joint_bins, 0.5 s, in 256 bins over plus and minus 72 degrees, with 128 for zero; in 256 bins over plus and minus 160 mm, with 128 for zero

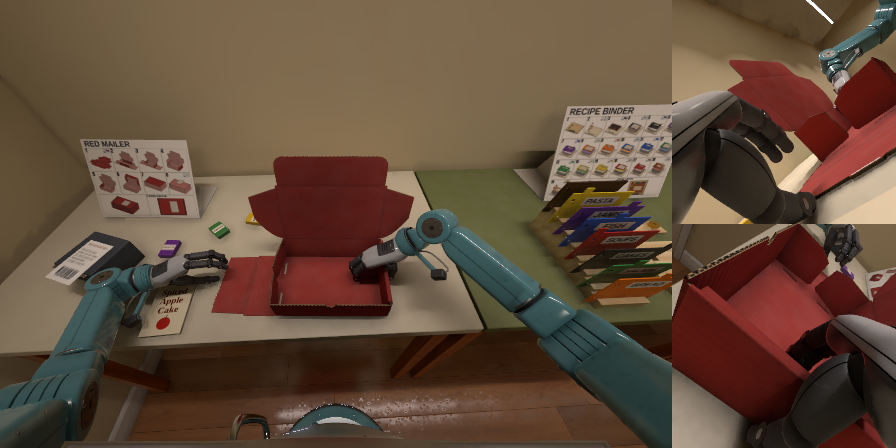R joints 40 28 -44 91 72 -72 -51, 446 -96 16, 0 3 -100, 5 100 3, 59, tips 15 11 125, 21 87 125, 4 83 124. L joints 22 28 11 52 111 -95 -104, 452 301 35, 28 -74 -61, -21 57 -79, 44, tips 15 -18 124, 21 -76 125, 4 -77 125. Torso joints 331. Base. Head 0 48. Camera 138 0 565, 67 0 -74, 0 -100 0

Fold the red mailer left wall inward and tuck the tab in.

128 128 128 128 128 128 128 153 128 127 128 128 128 128 128 128 128 125 125 128 134 127 131 130 124 128 129 128 128 128 128 128 128 128 128 128 128 128 128 128
